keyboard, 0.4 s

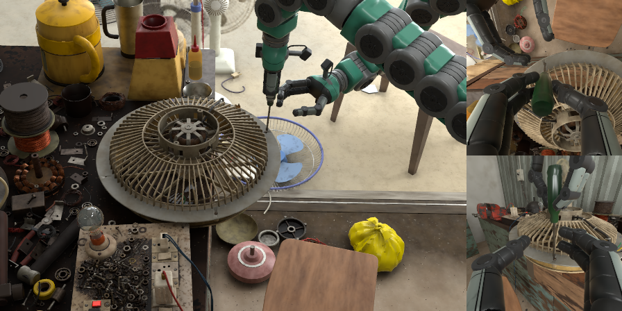R 166 1027 1309, -77 -1 -64, -64 -4 77, 40, tips 0 -29 145, 12 28 146, -12 27 147. L 114 974 1291, -1 100 4, -10 4 -99, 11, tips 0 16 144, 12 -14 146, -12 -10 146. Camera 1163, 2 67 74, 100 -3 0

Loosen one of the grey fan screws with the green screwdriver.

L> r2 w7 x11 thumb 0 5 4 index 0 -4 2 middle 0 -3 2
